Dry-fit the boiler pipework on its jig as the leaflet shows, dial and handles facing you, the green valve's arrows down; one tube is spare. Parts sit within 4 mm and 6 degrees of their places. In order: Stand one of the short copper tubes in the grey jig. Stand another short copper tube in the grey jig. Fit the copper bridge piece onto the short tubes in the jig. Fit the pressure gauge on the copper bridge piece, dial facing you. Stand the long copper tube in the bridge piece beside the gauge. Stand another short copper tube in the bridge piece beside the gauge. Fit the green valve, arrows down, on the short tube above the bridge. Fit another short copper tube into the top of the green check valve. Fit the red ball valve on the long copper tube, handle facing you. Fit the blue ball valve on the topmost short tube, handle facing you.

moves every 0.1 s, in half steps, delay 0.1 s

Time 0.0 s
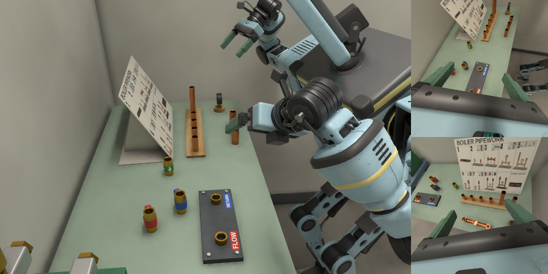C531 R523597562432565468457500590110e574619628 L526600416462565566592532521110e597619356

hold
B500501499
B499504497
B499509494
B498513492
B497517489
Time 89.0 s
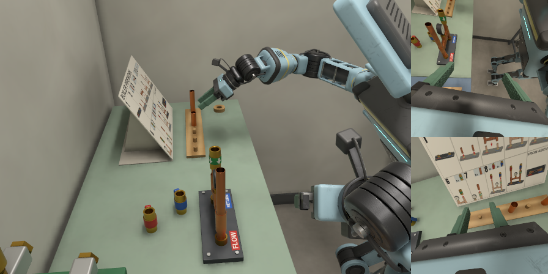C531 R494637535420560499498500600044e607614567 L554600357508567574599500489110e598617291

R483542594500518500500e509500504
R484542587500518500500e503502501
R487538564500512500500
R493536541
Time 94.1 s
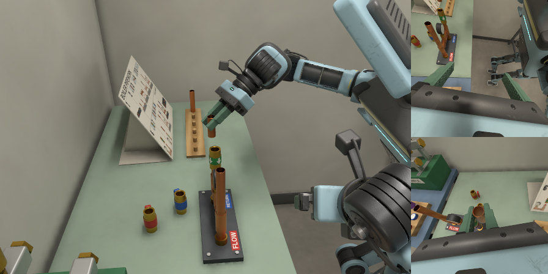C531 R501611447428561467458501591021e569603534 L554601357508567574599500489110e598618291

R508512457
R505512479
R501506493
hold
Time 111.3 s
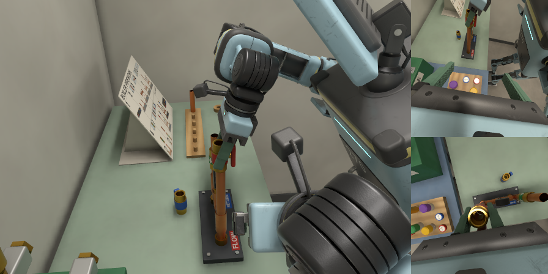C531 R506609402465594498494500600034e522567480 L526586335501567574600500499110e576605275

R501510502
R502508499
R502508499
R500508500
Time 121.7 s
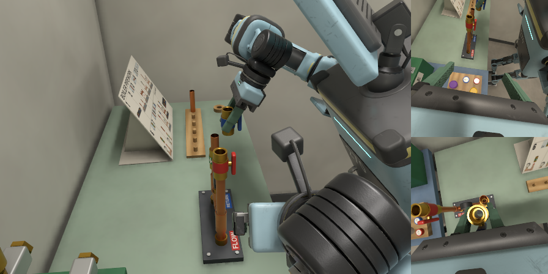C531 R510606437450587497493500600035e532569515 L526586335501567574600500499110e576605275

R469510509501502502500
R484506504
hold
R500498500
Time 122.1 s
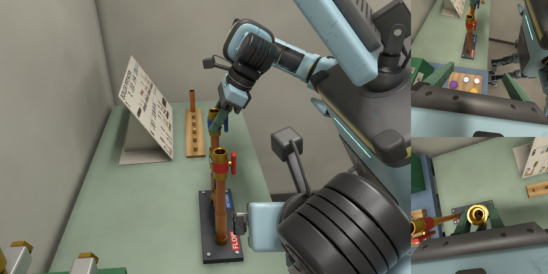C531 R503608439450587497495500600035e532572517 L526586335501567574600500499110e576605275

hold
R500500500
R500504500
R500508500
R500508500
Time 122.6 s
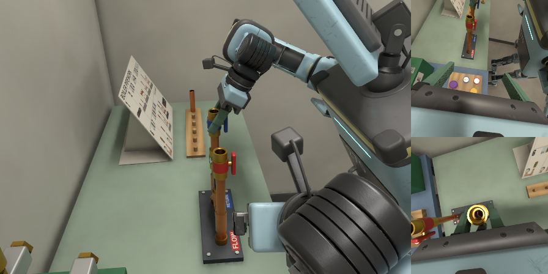C531 R503608439450587497495500600035e532573517 L526586335501567574600500499110e576605275

R501508502
R501508502
R500510500
R502510499
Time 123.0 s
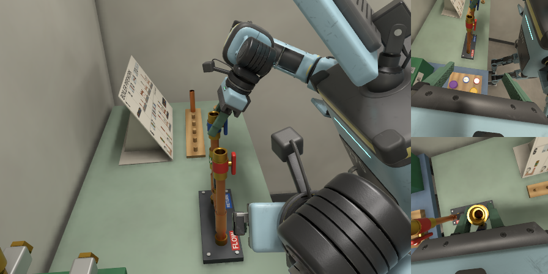C531 R503610439450586497495500600035e532574517 L526586335501567574600500499110e576605275

R502510499
R500508500
R500508500
R500508500
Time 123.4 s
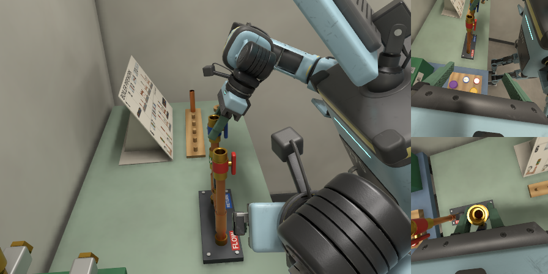C531 R503613439450587497495500600035e531575517 L526586335501567574600500499110e576605275

R500508500
R500504500
R500502500
hold
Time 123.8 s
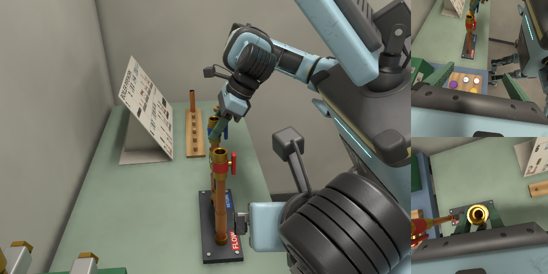C531 R503614439450586497495500600035e531575518 L526586335501567574600500499110e576605275

hold
hold
R500498500
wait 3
R500500500500500500523
hold
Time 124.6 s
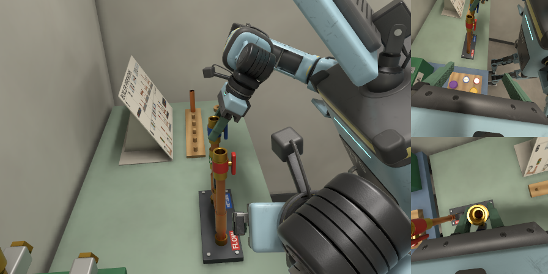C531 R503614439450587497495500600035e531575517 L526586335501567574600500499110e576605275

hold
hold
R502490499
R506466500
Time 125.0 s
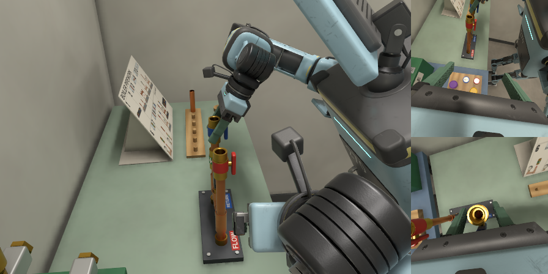C531 R503614439450587497495500600058e531575518 L526586335501567574600500499110e576605275

R514442503
R530428509
R546428515
R560442523
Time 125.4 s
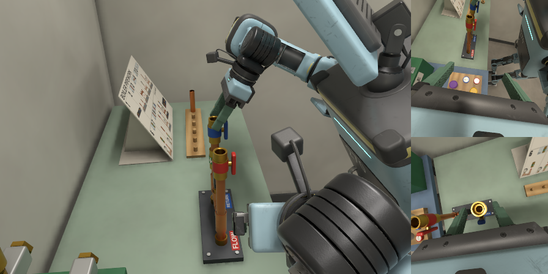C531 R507602440450587497495500600058e533570517 L526586335501567574600500499110e576605275

R565458525e527468519
R555470522e527472517
R539480516
R518492507
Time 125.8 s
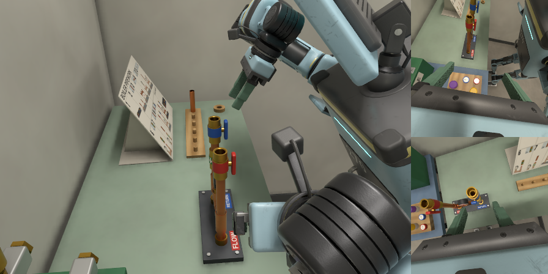C531 R519592445450586497495500600058e539563521 L526586335501567574600500499110e576605275

hold
hold
hold
hold
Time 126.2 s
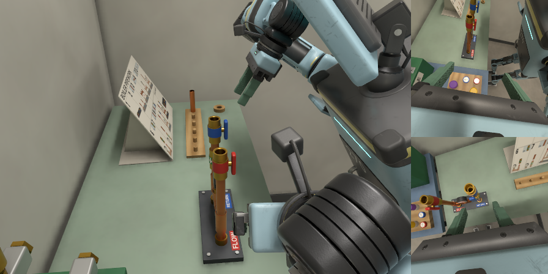C531 R522591446450587497495500600058e540562522 L526586335501567574600500499110e576605275

hold
hold
hold
hold
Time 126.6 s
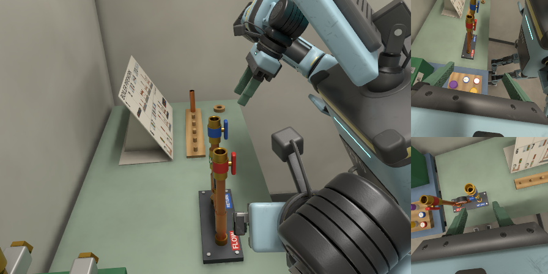C531 R522591446450587497495500600058e539562522 L526586335501567574600500499110e576605275

hold
hold
hold
hold
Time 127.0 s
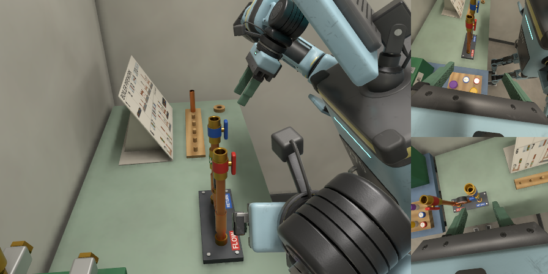C531 R522591446450587497495500600058e539562522 L526586335501567574600500499110e576605275

done
